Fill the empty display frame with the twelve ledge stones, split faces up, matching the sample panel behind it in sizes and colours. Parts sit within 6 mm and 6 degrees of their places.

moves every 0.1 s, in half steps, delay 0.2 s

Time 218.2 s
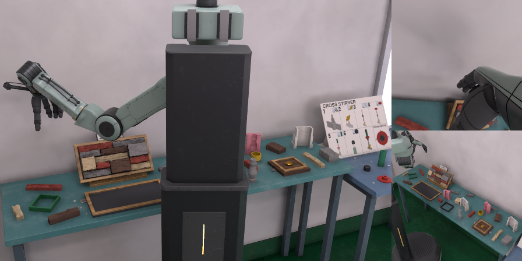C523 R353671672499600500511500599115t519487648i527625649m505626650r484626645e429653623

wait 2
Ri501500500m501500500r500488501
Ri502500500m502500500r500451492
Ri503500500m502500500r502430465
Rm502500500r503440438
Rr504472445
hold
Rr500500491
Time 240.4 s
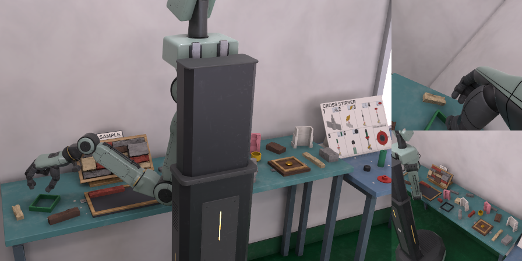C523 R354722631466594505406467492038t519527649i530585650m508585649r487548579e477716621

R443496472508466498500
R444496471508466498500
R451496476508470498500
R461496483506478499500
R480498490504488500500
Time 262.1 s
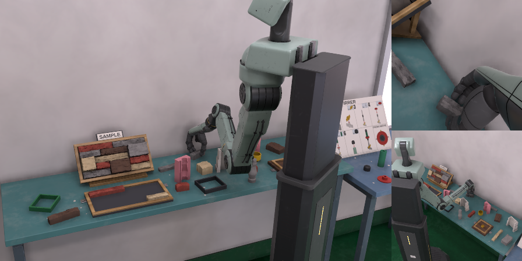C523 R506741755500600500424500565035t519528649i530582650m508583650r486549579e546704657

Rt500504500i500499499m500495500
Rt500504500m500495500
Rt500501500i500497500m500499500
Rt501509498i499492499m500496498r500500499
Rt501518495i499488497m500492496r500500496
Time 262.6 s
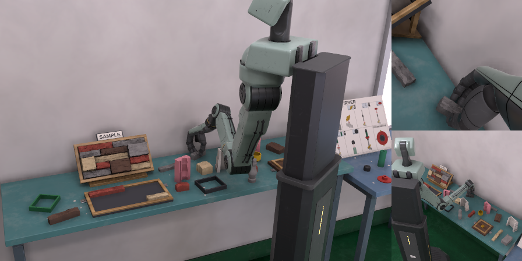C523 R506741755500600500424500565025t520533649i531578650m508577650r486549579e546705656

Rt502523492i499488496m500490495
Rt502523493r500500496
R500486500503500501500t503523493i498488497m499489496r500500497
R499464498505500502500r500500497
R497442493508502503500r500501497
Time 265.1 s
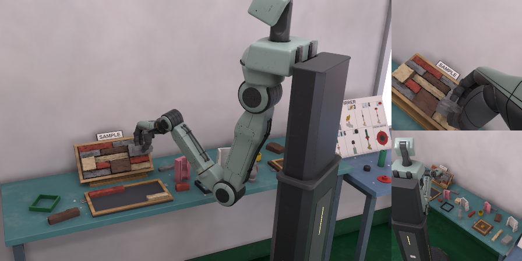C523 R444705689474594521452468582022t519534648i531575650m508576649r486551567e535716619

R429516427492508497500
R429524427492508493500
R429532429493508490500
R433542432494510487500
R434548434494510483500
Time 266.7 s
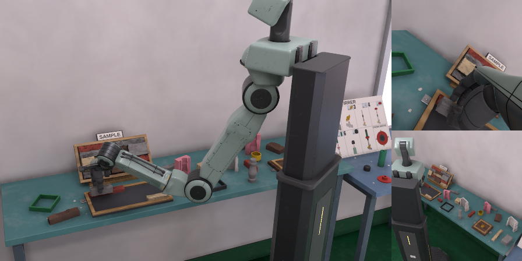C523 R407732650494599512464487592022t519534648i531574650m508576649r486551567e507706610

R496506511483498492500
R498508510483498492500
R498508505489498496500
R500508500
R501508502
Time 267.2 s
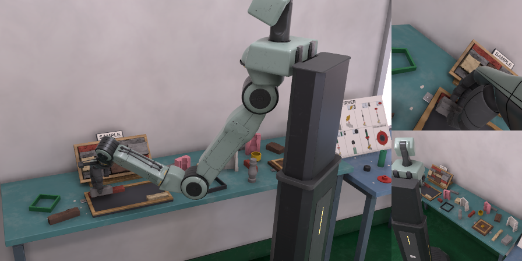C523 R406734652499600501462498593022t519534648i531574650m508576649r486551567e503704613

R499510503
R498510505
R499508503
R500504500
R497504499
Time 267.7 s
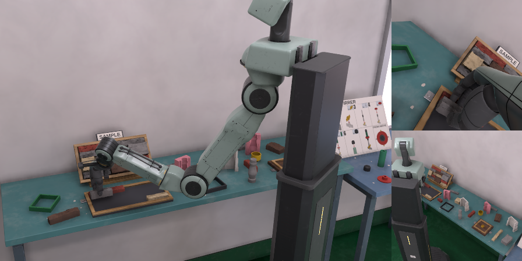C523 R406736652500600500462500592022t520534648i531575650m508576649r486551567e503704614

hold
R497500499
hold
hold
R500502500t502516496i499491498m499494498
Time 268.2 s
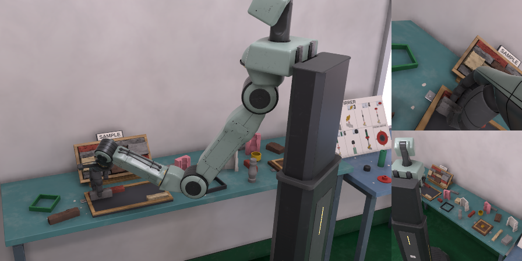C523 R406738652500600500462500592022t520534648i531575650m508576649r486551567e503704614

Rt501505499i500497499m500498499
Rt500499500i500501500m500501500
hold
Ri500501500m500501500
R500494500i500499500m500499500
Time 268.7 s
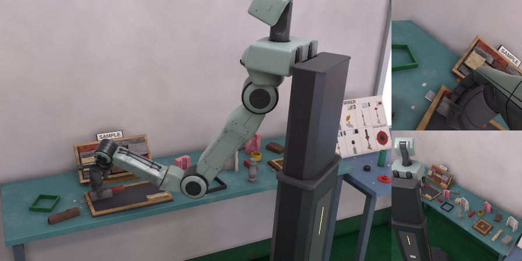C523 R406738652500600500462500592024t520532649i531575650m508576650r486551567e503704614

R503470501501500502500t500499500i500502500m500502500
R506442504503502505500t500495500i500507500m500506500r500499502
R518422511505502511500t500494500i500509500m500508500r500498506
R535414523507504514500t500496500r500497508
R554428541507506514500t500499500r500498508
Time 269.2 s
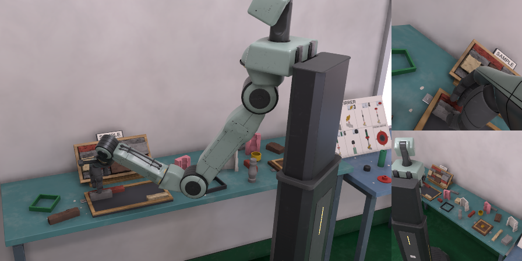C523 R406731653497600501462498593029t520531649i531579650m508579650r486551568e503704614

R569450554509506515500r500499506
R582470561509508515500
R585480564509510514500r500500502
R586486566510510511500
R583490565509510509500
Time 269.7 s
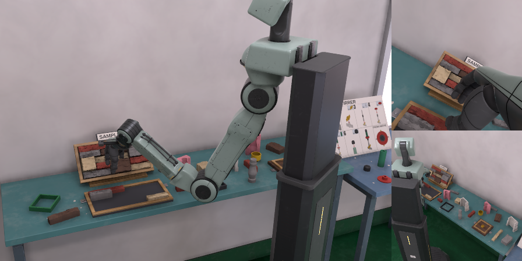C523 R421714665482598509468486594039t519527649i531585650m508585650r486548578e515710616

R583492565508510507500
R584494567509510505500
R584494567507510501500
R583496565506510499500
R583498565506510499500
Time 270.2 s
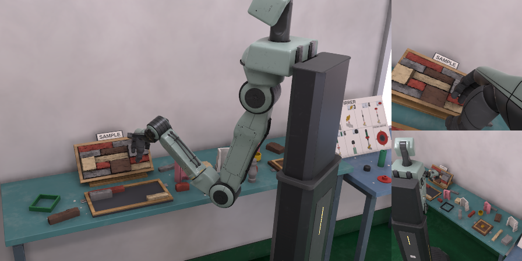C523 R445711684475595518479476595039t519527649i531585650m508585650r486548579e533715616

R581500564505510497500
R581500566505510496500
R581500566503510496500
R581500566503510496500
R583500565505510496500
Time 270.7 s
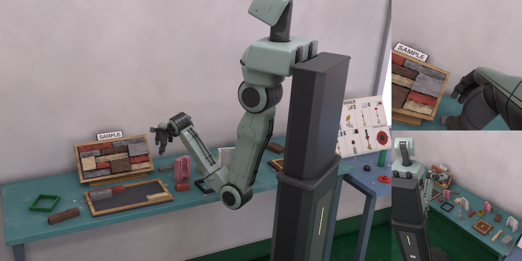C523 R468710702478594524487472595039t519527649i531585650m508585650r486548579e542717616

R583500565505510496500
R581500566505510496500
R580498567505512496500
R580498567505512496500
R581500566504510494500
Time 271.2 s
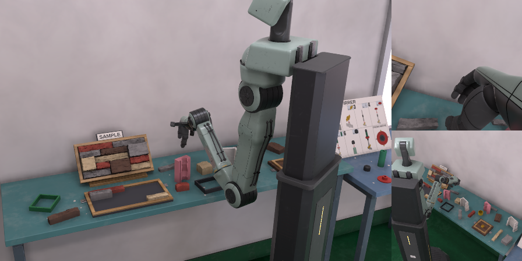C523 R492710721483594529494470595039t519527649i531585650m508585650r486548579e546717619

R581500566502510495500
R582498567503510496500
R582500567503510496500
R581498566503510496500
R581496566502510495500
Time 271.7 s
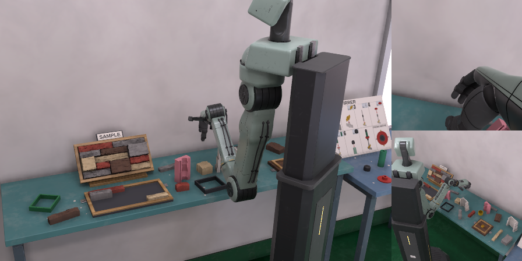C523 R515710740489594532502468595039t519527649i531585650m508585650r486548579e548716626

R581494566502510495500
R580492567503510496500
R580490567501510497500
R580490567501510497500
R581490566501512497500
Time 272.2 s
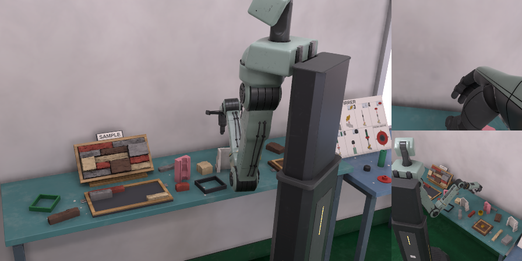C523 R538709759495594534509467594039t519527649i531585650m508585650r486548579e551713639

R581490566499510498500
R580496567498510496500
R574506565498510496500
R556526549501508497500
R534540530
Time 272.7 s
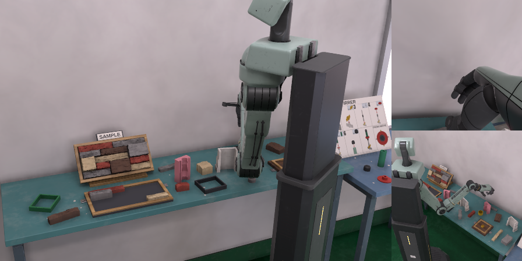C523 R562707777500595532518468593039t519527649i531585650m508585650r486548579e557706655

R515528513502502499500
R501508502
hold
hold
hold
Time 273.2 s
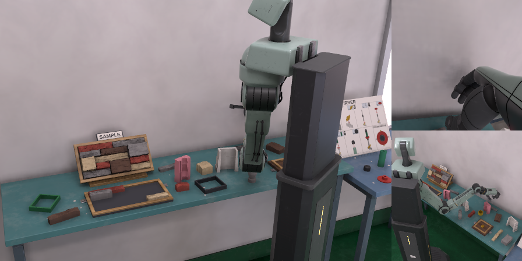C523 R571713785502595532521468592039t519527649i531585650m508585650r486548579e560703659

R500500500
R501504502497496499500
R503512501493486499500
R504520503490478498500
R506524504489474496500
